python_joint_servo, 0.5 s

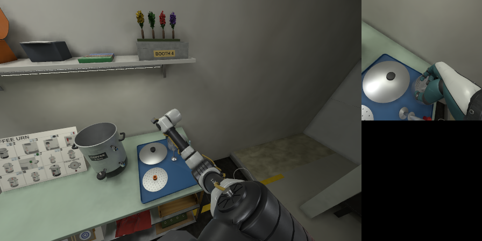R joints 28 29 88 17 -83 28, 554 -443 195, 1 11 -99, 87 -49 -5, 19, tips 15 23 125, 15 71 126, 7 44 74, -10 40 66, -21 39 59. Torso joints 388. Base. Head -46 35. Camera 61 -69 747, 56 -59 -58, -72 -69 1
arm.servo_j([0.497, 0.506, 1.532, 0.298, -1.441, 0.490])
arm.gripper.move(0.019)
arm.move_thumb(0.015, 0.023, 0.125)
arm.move_index(0.015, 0.071, 0.126)
arm.move_middle(0.007, 0.044, 0.074)
arm.move_ring(-0.010, 0.040, 0.066)
arm.move_little(-0.021, 0.039, 0.059)
torso.move(0.388)
base.move(0.000, 0.000, 0.000)
head.move(-0.803, 0.603)

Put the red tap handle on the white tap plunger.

arm.servo_j([0.383, 0.816, 1.385, 0.918, -1.189, 0.033])
arm.move_thumb(0.015, 0.023, 0.124)
arm.move_index(0.015, 0.070, 0.126)
head.move(-0.802, 0.604)
